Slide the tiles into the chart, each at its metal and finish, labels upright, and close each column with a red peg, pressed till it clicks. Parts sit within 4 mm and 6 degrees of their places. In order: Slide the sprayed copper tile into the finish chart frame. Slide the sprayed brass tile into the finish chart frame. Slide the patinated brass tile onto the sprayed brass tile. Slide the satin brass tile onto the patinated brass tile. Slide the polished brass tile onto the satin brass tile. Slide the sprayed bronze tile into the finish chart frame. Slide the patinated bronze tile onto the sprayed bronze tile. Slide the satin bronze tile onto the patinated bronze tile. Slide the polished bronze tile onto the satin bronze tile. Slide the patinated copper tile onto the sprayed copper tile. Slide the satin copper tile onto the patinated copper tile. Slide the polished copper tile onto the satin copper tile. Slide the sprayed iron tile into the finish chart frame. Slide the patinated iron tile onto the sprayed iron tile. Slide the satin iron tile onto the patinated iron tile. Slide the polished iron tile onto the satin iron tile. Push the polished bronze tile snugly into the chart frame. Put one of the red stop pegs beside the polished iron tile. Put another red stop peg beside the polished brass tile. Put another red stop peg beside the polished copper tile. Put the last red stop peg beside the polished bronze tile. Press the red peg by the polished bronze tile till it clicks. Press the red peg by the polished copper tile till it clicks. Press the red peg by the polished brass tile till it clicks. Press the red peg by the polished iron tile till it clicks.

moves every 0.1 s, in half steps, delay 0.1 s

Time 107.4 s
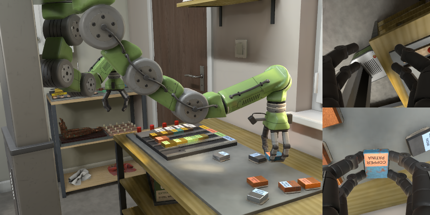C513 R589604515501600500495500600034t519475646i518525646m482526646r482475646e515556493 L441590650500600500600500494058t518538647i518463647m482463647r482536647e416549580

R396500563500490500500
R392500566500490500500
R389498568501488503500
R389500568501488503500
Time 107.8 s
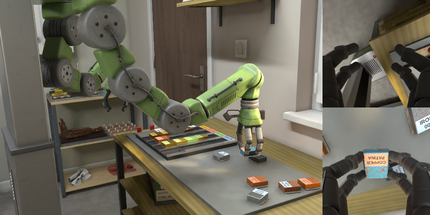C513 R566604530501600500487500599034t519475646i518525646m482526646r482475646e498566497 L441590650500600500600500494058t518538647i518463647m482463647r482536647e416549580

R389500568501490503500
R389502568499490502500
R390500567499488502500e443498507 Le502502501
R389500568501488503500
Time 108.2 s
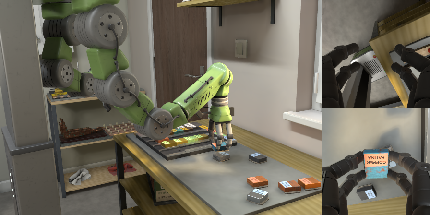C513 R546604542501600500480500598034t519475646i518525646m482526646r482475646e488569499 L441590650500600500600500494058t518538647i518463647m482463647r482536647e416549580

R389498568501488503500
R390502567501490503500
R390500567502490501500
R390500567502488501500
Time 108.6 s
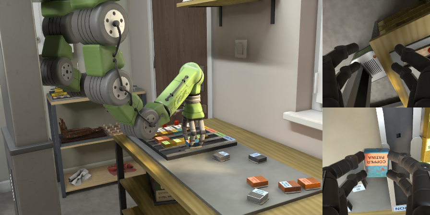C513 R520604559501600500471500596034t519475646i518525646m482526646r482475646e476569501 L441590651500600500600500494058t518538647i518463647m482463647r482536647e416549580

R390498567502488501500
R391498568501490503500
R392500566499490502500
R397500562500490500500
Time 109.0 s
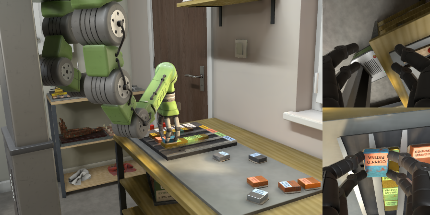C513 R500604571501600500465500594034t519475646i518525646m482526646r482475646e471569505 L441591650500600500600500494058t518538647i518463647m482463647r482536647e416549580

R414502551502490501500
R435506539
R462514522502496501500
R481520510502498501500
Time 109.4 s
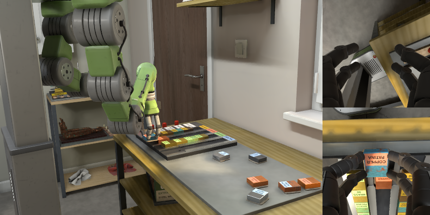C513 R482605583501600499459501591034t519475646i518525646m482526646r482475646e466568512 L440591651500600500600500494058t518538647i518463647m482463647r482536647e416549580

R495514502
R499506497
hold
hold
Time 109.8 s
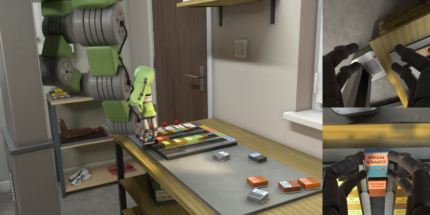C513 R480608584500600500458500591034t519475646i518525646m482526646r482475646e465569512 L441591650500600500600500494058t518538647i518463647m482463647r482536647e416549580

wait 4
R500500496
hold
hold
hold
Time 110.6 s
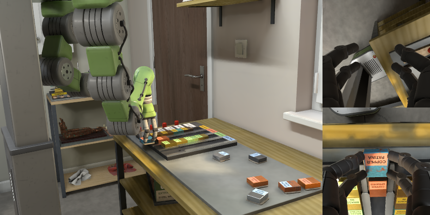C513 R480608584500600500458500591034t519475646i518525646m482526646r482475646e465569512 L441591650500600500600500494058t518538647i518463647m482463647r482536647e416549580

R502504501
R503510502
R504514500
R508512502
R519508506
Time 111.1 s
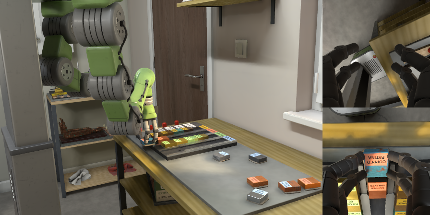C513 R481611585500600500458500591034t519475646i518525646m482526646r482475646e466570512 L441591651500600500600500494058t518538647i518463647m482463647r482536647e416549580

R528502511
R538502514500498500500
R541502516
R543502517
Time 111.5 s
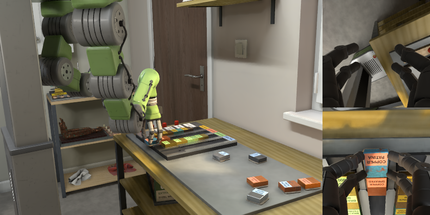C513 R486611587500600500458500591034t519475646i518525646m482525646r482475646e468568515 L440590650500600500600500494058t518538647i518463647m482463647r482536647e416549580

R540502515
R531502510
R519502506
hold
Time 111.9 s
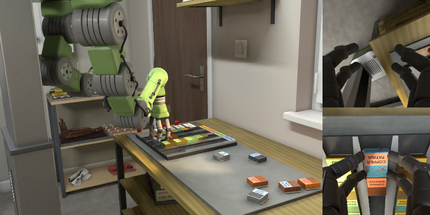C513 R494611591500600500457500590034t519475646i518525646m482525646r482475646e472565519 L441591650500600500600500494058t518538647i518463647m482463647r482536647e416549580

hold
hold
R503502499t500509498i500487497m500488497r500513497
R507502499t500499500i500499500m500499500r500501500
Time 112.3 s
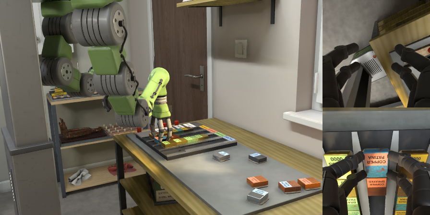C513 R495611591500600500457500590034t519475646i518525646m482525646r482475646e472565519 L441590650500600500600500494058t518538647i518463647m482463647r482536647e416549580

Ri500501500m500501500r500499500
R501502498t500499500i500501500m500501500r500499500
R499500497t500499500i500502500m500502500r500498500
R499494497t500498500i500502500m500502500r500498500
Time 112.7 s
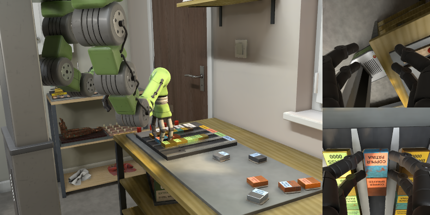C513 R496611592500600500457500590039t519473647i518528647m482528646r482473646e473565520 L441591651500600500600500494058t518538647i518463647m482463647r482536647e416549580

R499480497t500491499i500509499m500509500r500491500
R500468496t500491500i500509500r500490501
R507470483500502500500i500507500r500492500
R520480468r500497500
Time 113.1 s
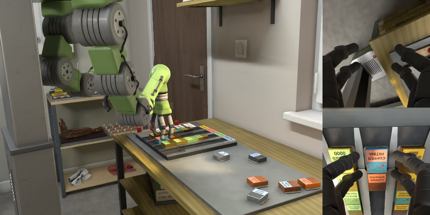C513 R497607591500600500458500591056t519464647i518536647m482536646r482464647e473564520 L441591651500600500600500494058t518538647i518463647m482463647r482536647e416549580

R538488444500502500500r500499500
R554496420500504500500
R565500404500504500500
R572500396500504500500
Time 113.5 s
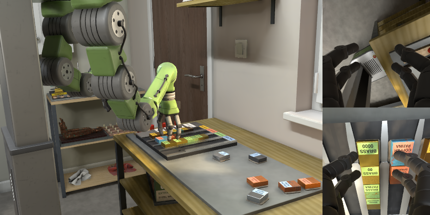C513 R505605579500600501460500591058t519463647i518537647m482537646r482463647e474567513 L441591651500600500600500494058t518538647i518463647m482463647r482536647e416549580

R576500393500506500500
R576500393497506501500
R574500392497506501500
R574500392498504499500
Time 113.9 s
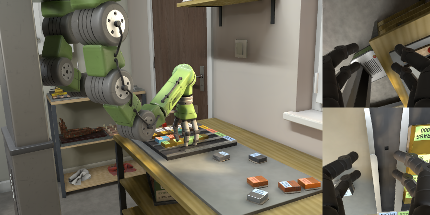C513 R521605557500600501463499593058t519463647i518537647m482537646r482463647e476570501 L441590650500600500600500494058t518538647i518463647m482463647r482536647e416549580

R576500393498504499500
R577500392498506499500
R575500391498506499500
R575500391498506499500
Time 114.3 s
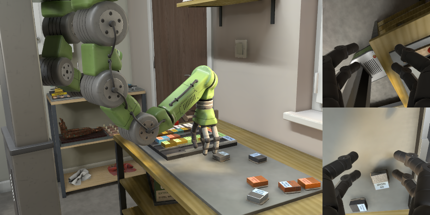C513 R536605535499600501466499594058t519463647i518537647m482537646r482463647e478570492 L441590650500600500600500494058t518538647i518463647m482463647r482536647e416549580

R576500393
R576500393498504499500
R577498392499506497500
R576498393499506497500
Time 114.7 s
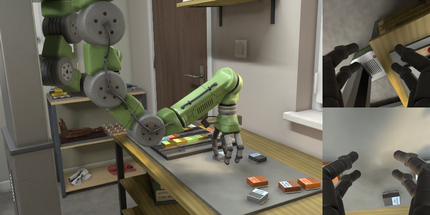C513 R554605510500600501470499595058t519463647i518537647m482537646r482463647e485569486 L441590650500600500600500494058t518538647i518463647m482463647r482536647e416549580

R569500401498504499500
R559502414498504499500
R543508435
R528514458
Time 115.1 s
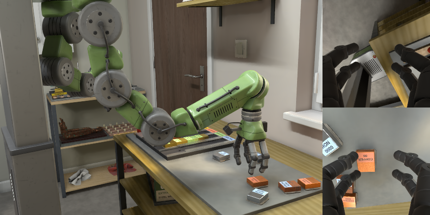C513 R565606494499600501473499596058t519463647i518537647m482537646r482463647e492567482 L441590650500600500600500494058t518538647i518463647m482463647r482536647e416549580

R512516479498502499500m500500501
R504512493
hold
Re490476501
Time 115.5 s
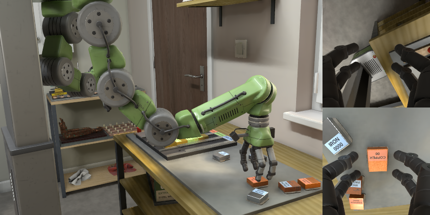C513 R568609490500600500474499596058t519463647i518537647m482537647r482463647e495567481 L441590650500600500600500494058t518538647i518463647m482463647r482536647e416549580

Re491478500
hold
R498500499t500503500i500497500m500497500r500503500
R499508502t500505500i500495500m500495500r500505500
R503516504t500505500i500495500m500495500r500505500
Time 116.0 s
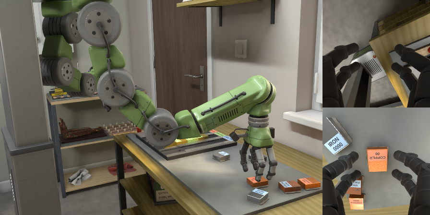C513 R568610490500600500474500596053t519466647i518535647m482535647r482465647e495567481 L441590650500600500600500494058t518538647i518463647m482463647r482536647e416549580

R503524504500498500500t500505500i500495500m500495500r500505500
R501530503t500505500i500495500m500494500r500505500
R499522502t500505500i500495500m500494500r500505500
R498510499t500505500i500495500m500494500r500505500
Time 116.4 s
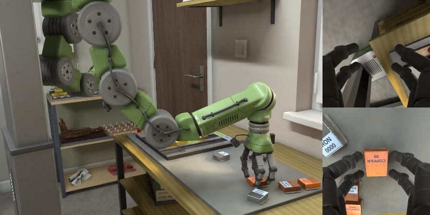C513 R569615491499600500473500596043t519471647i518530647m482529647r482470647e495568481 L441590650500600500600500494058t518538647i518463647m482463647r482536647e416549580

R498502499t500505500i500495500m500494500r500505500
Rt500501500i500499500m500499500r500505500
Rt500506498i500491498m500490497r500509498
R498498499t500513496i500481494m500481493r500518494
R498486499t500518493i500474490m500473489r500526490
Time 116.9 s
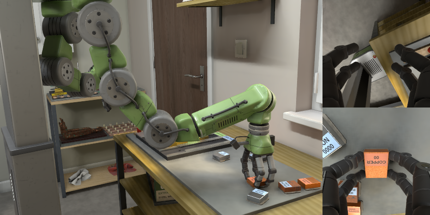C513 R569615491500600500473500596036t519475647i518526647m482525647r482474647e494568481 L441590650500600500600500494058t518538647i518463647m482463647r482536647e416549580

R498470499m500474490
R497454501
R493446505t500517494i500476491
R480456519
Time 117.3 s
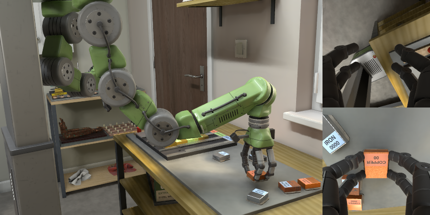C513 R568607491500600500473500596034t519475646i518526646m482525646r482474646e495567481 L441590650500600500600500494058t518538647i518463647m482463647r482536647e416549580

R464474535500498500500
R443490557500496500500
R426496575500496500500
R413500586500496500500
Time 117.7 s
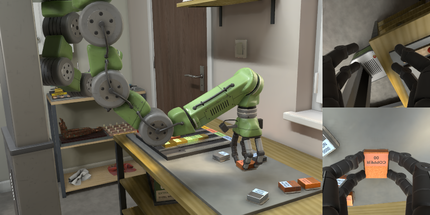C513 R560604500501600500471500596034t519475646i518526646m482525646r482474646e490567483 L441590650500600500600500494058t518538647i518463647m482463647r482536647e416549580

R410500592500496500500
R409500593501496503500
R410500592501496503500
R408500591502494501500
